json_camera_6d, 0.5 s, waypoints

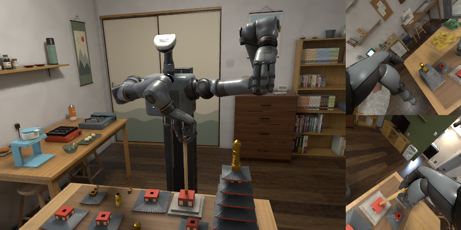R 48 95 929, 4 96 29, 100 -6 6, 9, tips 17 33 124, 25 59 125, 6 58 125, -13 41 67. L 297 -100 798, 4 96 28, 34 -27 90, 96, tips 17 13 122, 29 -106 123, 6 -107 125, -18 -107 121. Base. Camera 681, -4 -96 -28
{"right": {"position": [0.048, 0.095, 0.929], "rotation": [-0.072, -0.287, 0.955, 0.996, -0.062, 0.057], "gripper": 0.009, "thumb": [0.017, 0.033, 0.124], "index": [0.025, 0.059, 0.125], "middle": [0.006, 0.058, 0.125], "ring": [-0.013, 0.041, 0.067]}, "left": {"position": [0.297, -0.100, 0.798], "rotation": [-0.938, -0.062, 0.341, 0.344, -0.274, 0.898], "gripper": 0.096, "thumb": [0.017, 0.013, 0.122], "index": [0.029, -0.106, 0.123], "middle": [0.006, -0.107, 0.125], "ring": [-0.018, -0.107, 0.121]}, "base": [0.000, 0.000, 0.000]}

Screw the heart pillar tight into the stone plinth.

{"right": {"position": [0.048, 0.095, 0.929], "rotation": [0.196, -0.286, 0.938, 0.980, 0.020, -0.198], "gripper": 0.000, "thumb": [0.018, 0.047, 0.120], "index": [0.024, 0.049, 0.122], "middle": [0.006, 0.053, 0.122], "ring": [-0.013, 0.041, 0.061]}, "left": {"position": [0.296, -0.100, 0.798], "rotation": [-0.938, -0.062, 0.341, 0.344, -0.274, 0.898], "gripper": 0.096, "thumb": [0.017, 0.013, 0.122], "index": [0.029, -0.106, 0.123], "middle": [0.006, -0.107, 0.125], "ring": [-0.018, -0.107, 0.121]}, "base": [0.000, 0.000, 0.000]}
